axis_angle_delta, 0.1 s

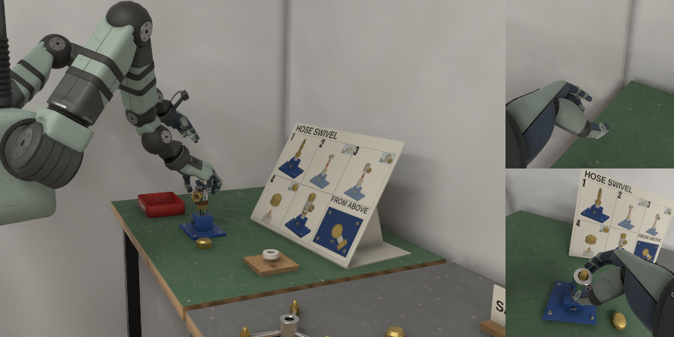R 502 -97 117, 33 42 -85, 79 -62 0, 46, tips 13 11 104, 20 69 105, 5 69 105, -9 34 55. L 689 190 197, 47 -40 -78, -65 -76 0, 34, tips 13 -7 105, 13 -71 105, 5 -37 63, -9 -34 55. Base. Camera -289 -1190 442, 65 73 -20, 75 -66 1

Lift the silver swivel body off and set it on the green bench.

right position: 0.1 0.2 -0.4; rotation: 0.44 -0.87 -0.24 0.1; gripper: 4.6; thumb: 0.0 0.0 0.0; index: 0.0 0.0 0.0; middle: 0.0 0.0 0.0; ring: 0.0 0.0 0.0
left position: -0.1 0.0 0.1; gripper: 3.4; thumb: 0.0 0.0 0.0; index: 0.0 0.0 0.0; middle: 0.1 0.0 -0.1; ring: 0.0 0.0 0.0
base: 0.0 0.0 0.0
